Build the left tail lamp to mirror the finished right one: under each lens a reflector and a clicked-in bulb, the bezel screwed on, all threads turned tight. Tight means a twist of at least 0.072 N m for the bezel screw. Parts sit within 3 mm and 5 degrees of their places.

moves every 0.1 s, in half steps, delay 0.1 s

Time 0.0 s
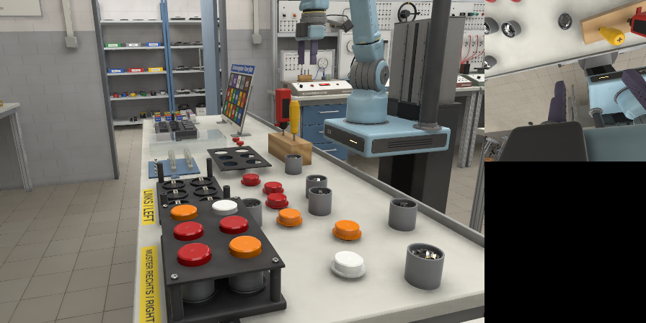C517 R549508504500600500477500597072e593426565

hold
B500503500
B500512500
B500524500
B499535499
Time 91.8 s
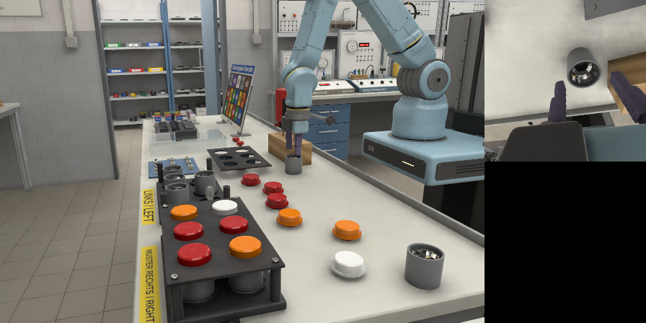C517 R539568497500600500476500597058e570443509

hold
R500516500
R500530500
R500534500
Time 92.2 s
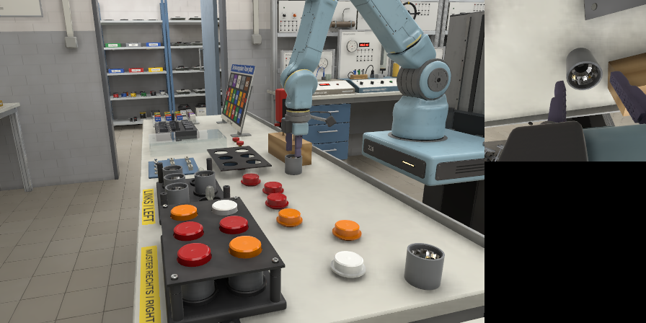C517 R539572497500600500476500597058e568446508

R501530501
R501522501
R500512500
hold
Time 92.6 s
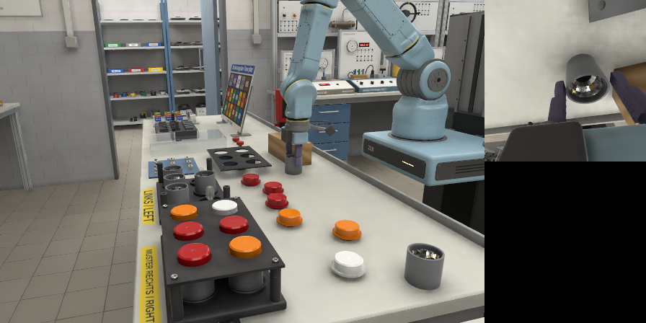C517 R539576497500600500476500597058e565449507

hold
R500500500500502500485
R499500501
R499500501500500500500
hold
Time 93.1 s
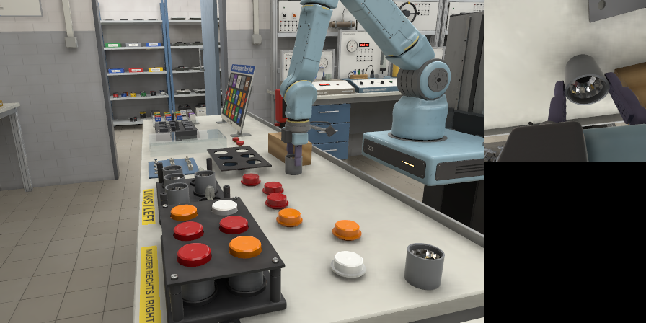C517 R539576497500600500477500597049e564449507

hold
R500500500500500500492
hold
hold
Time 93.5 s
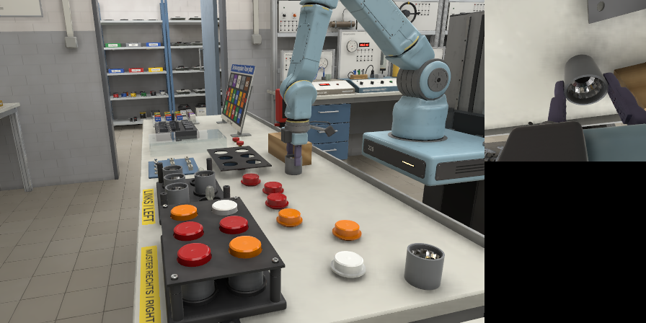C517 R538576497500600500477500597049e564449507

R500496500
R499488499
R489462494
R472436489
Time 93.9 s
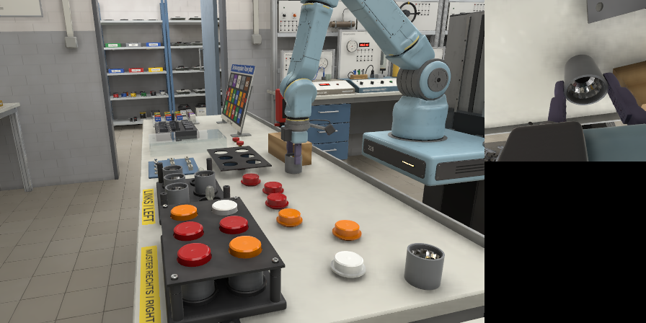C517 R537573496500600500477500597049e567447508

R444434477499500499500
R412448466497500500500e493502516
R397468458496500499500e470526507
R393480457496500499500
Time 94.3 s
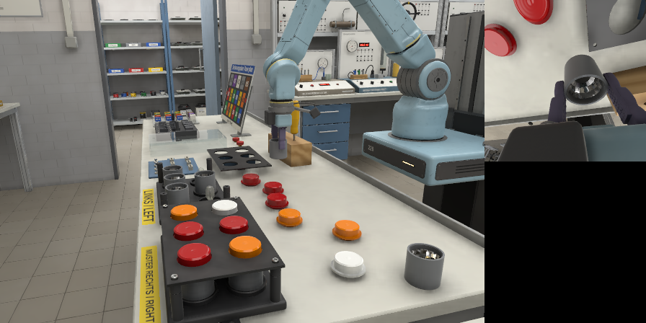C517 R524562491500600499477501597049e569444510

R391488456
R388490456497500500500
R390492454496500501500
R391492456496500501500
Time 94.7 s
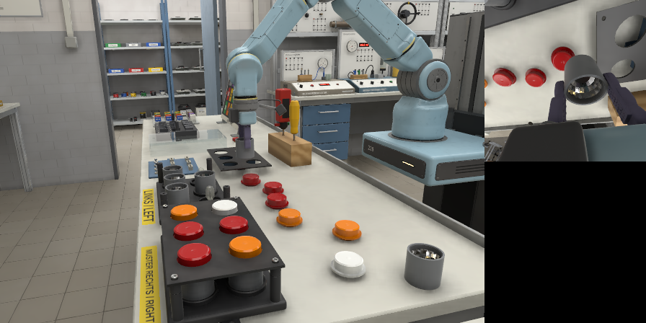C517 R497559480502600496477504597049e556458506

R400494459496500501500
R411498461496500499500
R427504469497500500500
R444514477
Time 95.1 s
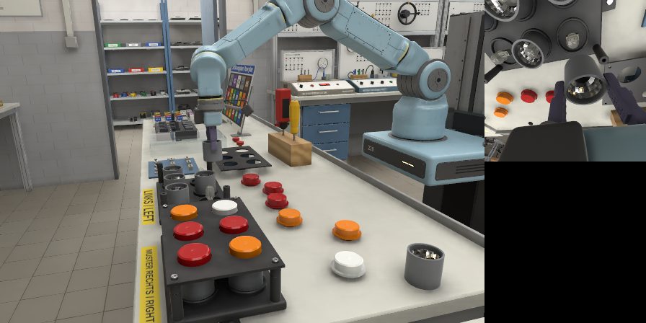C517 R480558472503600494477507597049e548471503

R468514487
R486508494
hold
hold
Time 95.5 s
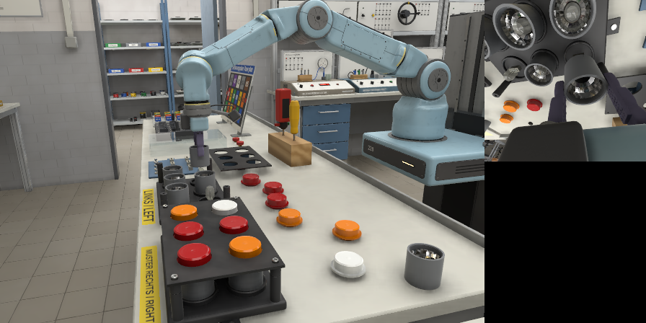C517 R473560470502600493477507597049e544481500

R501518501
R501536501
R500546503
R499540501
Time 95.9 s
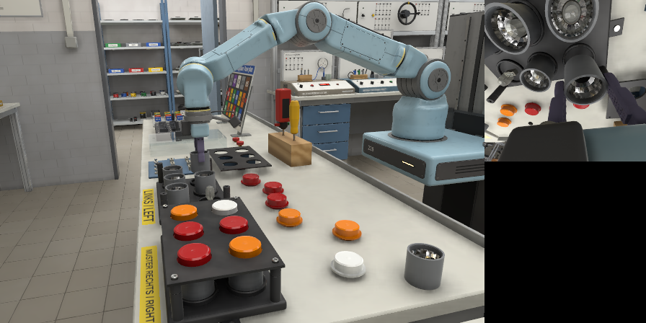C517 R474566470502600493477507597049e543484500

R499526501
R501514501
hold
R503504500
